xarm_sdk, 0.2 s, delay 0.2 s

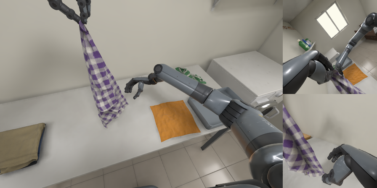R 600 -8 1066, -43 56 -71, 79 61 1, 50, tips 17 15 124, 27 80 125, 6 82 125, -16 81 121. L 512 111 1483, 5 -25 -97, -12 96 -25, 0, tips 17 -45 121, 24 -57 124, 6 -57 124, -13 -53 121. Base. Head -7 49. Camera 128 -9 1595, 66 -8 -75, -12 -99 0
right.set_servo_cartesian([599.9, -7.9, 1066.2, 179.6, -45.0, 128.1])
right.set_gripper_position(445)
right.move_thumb(17.3, 14.5, 123.7)
right.move_index(26.6, 80.5, 124.9)
right.move_middle(5.6, 82.1, 124.6)
right.move_ring(-15.6, 81.0, 121.0)
left.set_servo_cartesian([511.5, 111.1, 1482.9, -165.5, 0.8, -172.8])
left.set_gripper_position(0)
left.move_thumb(16.5, -44.7, 120.6)
left.move_index(24.4, -57.0, 124.0)
left.move_middle(5.6, -56.8, 123.5)
left.move_ring(-13.1, -53.1, 121.2)
base.move(0.0, 0.0, 0.0)
head.move(-6.8, 48.7)

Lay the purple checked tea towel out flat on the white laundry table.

right.set_servo_cartesian([589.6, 20.8, 1041.1, 179.1, -44.6, 130.0])
right.set_gripper_position(398)
right.move_thumb(17.3, 19.1, 123.6)
right.move_index(26.5, 76.4, 124.7)
right.move_middle(5.6, 79.2, 124.4)
right.move_ring(-15.6, 79.2, 121.0)
left.set_servo_cartesian([511.6, 111.2, 1483.2, -165.5, 0.8, -172.8])
left.set_gripper_position(2)
left.move_thumb(20.0, -63.6, 111.6)
left.move_index(23.4, -42.2, 117.8)
left.move_middle(5.6, -51.2, 121.1)
left.move_ring(-13.3, -53.8, 121.3)
